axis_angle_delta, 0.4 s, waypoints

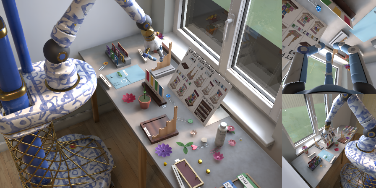R 581 3 198, 35 -3 -94, -7 100 -6, 26, tips 0 -21 147, 18 11 147, -18 10 147. Base. Camera -213 -1244 1320, 35 64 -69, 88 -48 0

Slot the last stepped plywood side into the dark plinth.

position: 6.3 10.1 -7.0; rotation: 0.44 0.68 -0.58 6.9; gripper: 2.6; index: 0.0 0.0 0.0; middle: 0.0 0.0 0.0
base: 0.0 0.0 0.0
